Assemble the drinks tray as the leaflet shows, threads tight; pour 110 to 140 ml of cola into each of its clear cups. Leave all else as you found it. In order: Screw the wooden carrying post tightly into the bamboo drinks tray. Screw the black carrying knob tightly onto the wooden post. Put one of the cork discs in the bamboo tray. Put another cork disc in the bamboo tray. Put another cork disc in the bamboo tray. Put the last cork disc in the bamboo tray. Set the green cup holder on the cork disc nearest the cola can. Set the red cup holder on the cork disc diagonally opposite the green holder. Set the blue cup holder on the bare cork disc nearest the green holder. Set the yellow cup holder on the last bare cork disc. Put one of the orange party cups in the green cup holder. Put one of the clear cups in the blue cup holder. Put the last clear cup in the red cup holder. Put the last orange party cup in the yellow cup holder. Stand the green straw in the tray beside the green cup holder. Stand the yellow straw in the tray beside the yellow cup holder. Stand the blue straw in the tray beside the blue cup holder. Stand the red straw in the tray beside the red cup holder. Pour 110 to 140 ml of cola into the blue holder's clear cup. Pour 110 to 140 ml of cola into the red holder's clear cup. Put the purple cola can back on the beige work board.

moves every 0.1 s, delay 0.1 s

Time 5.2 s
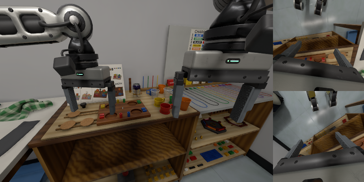C520 R538533290500600500401500513110e600492255 L469541310500600500401500513110e405498279 E507521

hold
R500498500 L500498500
R500492500e500492500 L500492500e500492500
R500484500e500484500 L500484500e500484500
R500478500e500479500 L500478500e500479500
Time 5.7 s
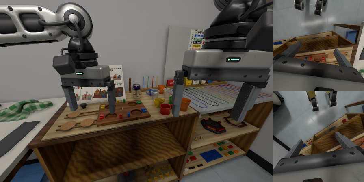C520 R538532290500600500401500513110e600493255 L469541310500600500401500513110e405499279 E507521

R500474500e499478500 L500474500e501478500
R500475500e499478500 L500475500e501478500
R500479500e500479500 L500479500e500479500
R500480500e500479500 L500480500e500479500
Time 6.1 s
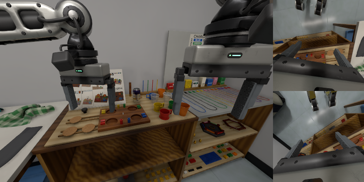C520 R538531290500600500401500513110e599492255 L469539310500600500401500513110e405499279 E507521

R500480500e500479500 L500480500e500479500
R500480500e500479500 L500480500e500479500
R500479500e500479500 L500480500e500479500
R500480500e500480500 L500480500e500480500
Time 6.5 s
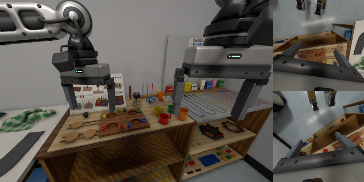C520 R538531290500600500401500513110e599492255 L469540310500600500401500513110e405499279 E507521

R500485500e501481500 L500484500e499482500
R500492500e501487501 L500492500e499487501
hold
R500500500
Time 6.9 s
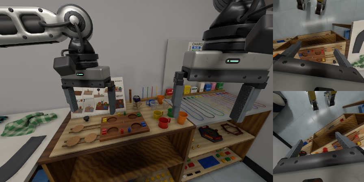C520 R538533290500600500401500513110e600492255 L469542310500600500401500513110e405498279 E507521

hold
hold
hold
E490510
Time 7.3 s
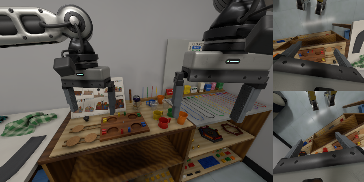C520 R538533290500600500401500513110e600492255 L469542310500600500401500513110e405498279 E507521

E466534
E440561
E426575
E435567
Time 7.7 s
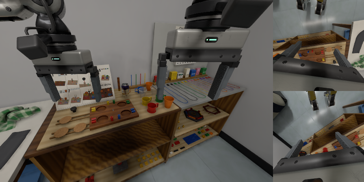C529 R527528295500600500400500497110e593488271 L456537304500600500400500497110e397494264 E498530

hold
hold
hold
hold
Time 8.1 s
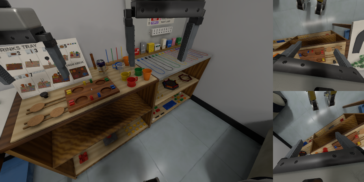C540 R513524301500600500402500479110e583483289 L442533296500600500402500479110e392489245 E488541

hold
hold
hold
B500500497
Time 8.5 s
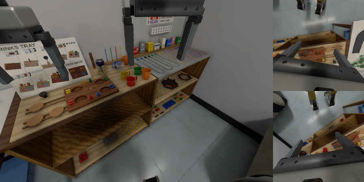C540 R513524301500600500402500478110e583483289 L442532296500600500402500478110e392489245 E487541

B500500485
B500500467
B500500452
B500500447
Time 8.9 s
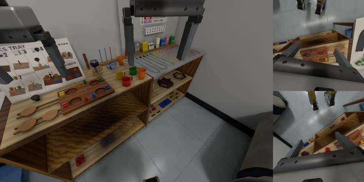C540 R513524301500600500402500478110e582483291 L442533296500600500402500478110e391489243 E487541

R501500500 L501499500 B500500452
B500500465
L500500500 B500500484
R499500500 B505500498
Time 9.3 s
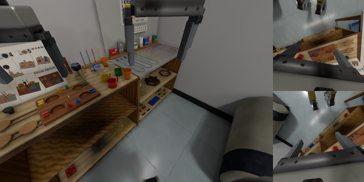C540 R513524301500600500402500478110e583483290 L442532296500600500402500478110e392489245 E487541

L498500500 B516500502
B528500501
B539500500
L500501501 B548500500
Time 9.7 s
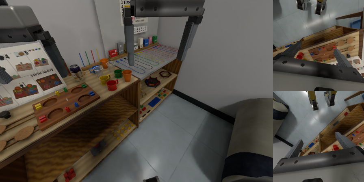C540 R513524301500600500402500478110e584483288 L442532296500600500402500478110e392489243 E487541

B556500500
R499500501 B561500500
B563500500
B564500500
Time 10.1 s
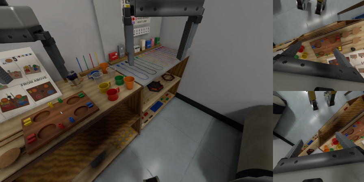C540 R513524301500600500402500478110e584483286 L442532296500600500402500478110e393489242 E487541

B563500500
B559500500
B552500500
B544500500
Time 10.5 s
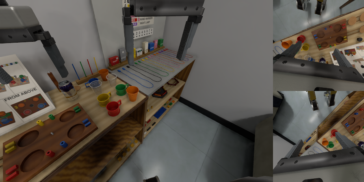C540 R513524301500600500402500478110e584483286 L442532296500600500402500478110e393489242 E487541

B534500501
B523500501
B512500500
B503500502
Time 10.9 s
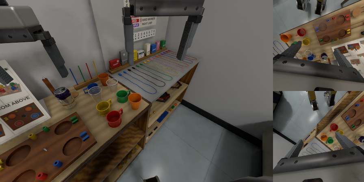C540 R513524301500600500402500478110e583483289 L442532296500600500402500478110e392489244 E487541

B499500507
B499500515
B500500523
B501500531
